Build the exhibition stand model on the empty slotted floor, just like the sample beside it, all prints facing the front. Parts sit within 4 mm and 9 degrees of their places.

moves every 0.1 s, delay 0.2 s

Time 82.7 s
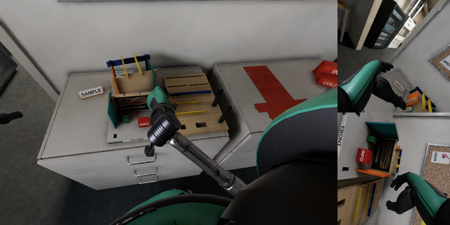C555 R506604340554557562425499566039t515520624i524574625m506573625r490540566l478539559e568600255 L405571303534532589594490468096t515512623i521394624m504394625r487393622l472396602e439597183 E474550

R545505505501520496500
R546506505501520497500
R549507505501520497500
R550509505501520496500
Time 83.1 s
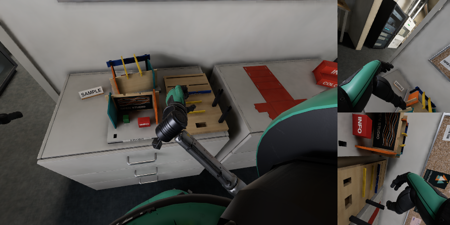C555 R527605342574552543449501586039t515520624i524574625m506573625r490540566l478539559e569600251 L405571303534532589594490468096t515512623i521394624m504394625r487393622l472396602e439597183 E474550

R551515506501519496500e507498499
R549519507501518497500e507498500
R539521506501514498500e505499500
R526519504500509498500
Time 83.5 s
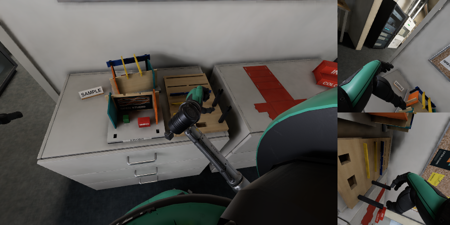C555 R547610343585548522474501596039t515520624i524574625m506573625r490540566l478539559e571599250 L405571303534532589594490468096t515512623i521394624m504394625r487393622l472396602e439597183 E474550

R512513502500504499500
hold
hold
hold
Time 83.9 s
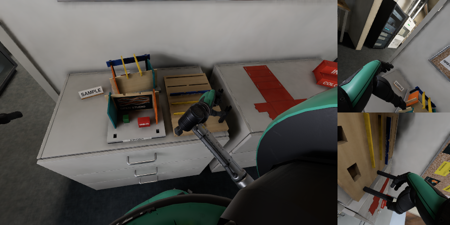C555 R557616344588546513485501599039t515520624i524574625m506573625r490540566l478539559e571599250 L405571303534532589594490468096t515512623i521394624m504394625r487393622l472396602e439597183 E474550

hold
R507504500t500503500i500498500m500497500
R513508500501500501500t500505500i500496500m500495500
R517511500t500505500m500495500
R516512501t500505500i500496500m500495500
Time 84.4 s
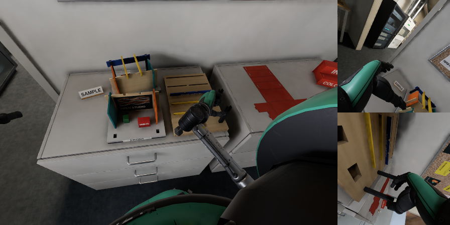C555 R558617344588547513485501599036t515521624i524573625m506572625r490540566l478539559e573598248 L405571303534532589594490468096t515512623i521394624m504394625r487393622l472396602e439597183 E474550

R514513502t500504500i500496500m500495500
R512512502t500504500i500496500m500495500
R507508501t500504500i500496500m500495500
Rt500505500i500496500m500495500
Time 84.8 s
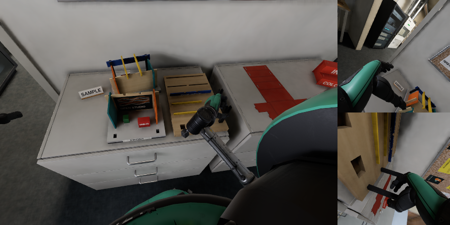C555 R564622345587547513485500599024t515527624i524568625m506565625r490540566l478539559e576597247 L405571303534532589594490468096t515512623i521394624m504394625r487393622l472396602e439597183 E474550

Rt500504500i500496500m500495500
Rt500505500i500496500m500495500
Rt500505500i500496500m500495500
Rt500505500i500496500m500495500
